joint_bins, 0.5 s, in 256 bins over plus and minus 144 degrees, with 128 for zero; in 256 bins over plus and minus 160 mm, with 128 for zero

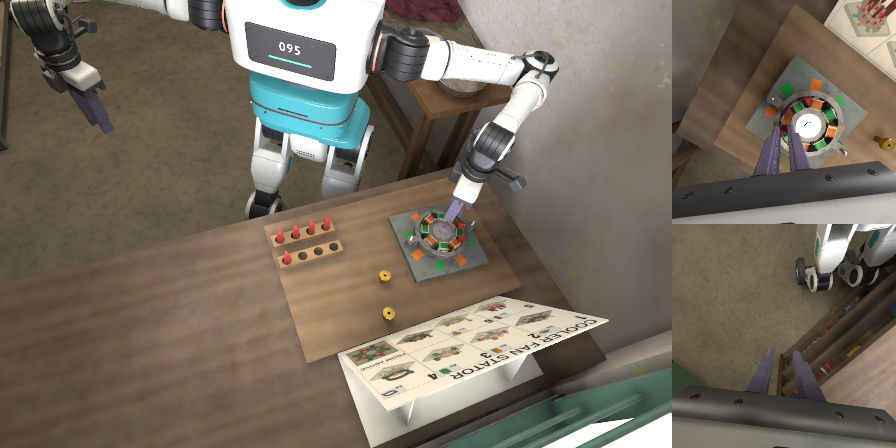R joints 108 81 -88 115 -79 106 -128, 359 -390 191, 0 0 -100, 28 96 0, 32. L joints 104 111 -99 130 -91 96 99, 248 456 86, 0 0 -100, 98 -19 0, 14. Torso joints 306. Base. Camera 864 279 900, -51 -9 -85, -29 95 8

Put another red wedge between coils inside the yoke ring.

128 128 128 128 128 128 128 63 128 128 128 128 128 128 128 57 128 128 128 128
